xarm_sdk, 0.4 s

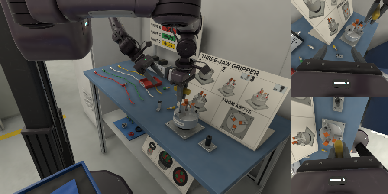R 475 -48 175, 0 0 -100, -70 -71 0, 17. L 406 137 174, 66 -38 -65, -50 -87 0, 80. Base. Camera 270 -707 581, 8 85 -51, 100 -9 0
right.set_servo_cartesian([474.6, -47.6, 174.5, 180.0, -0.2, -44.6])
right.set_gripper_position(133)
left.set_servo_cartesian([405.8, 136.6, 174.1, 179.6, -49.2, -29.5])
left.set_gripper_position(617)
base.move(0.0, 0.0, 0.0)

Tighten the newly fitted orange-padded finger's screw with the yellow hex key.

right.set_servo_cartesian([474.0, -47.8, 172.8, 180.0, -0.2, -70.5])
right.set_gripper_position(0)
left.set_servo_cartesian([406.0, 136.4, 174.2, 179.6, -49.1, -29.5])
base.move(-0.1, 0.0, 0.0)
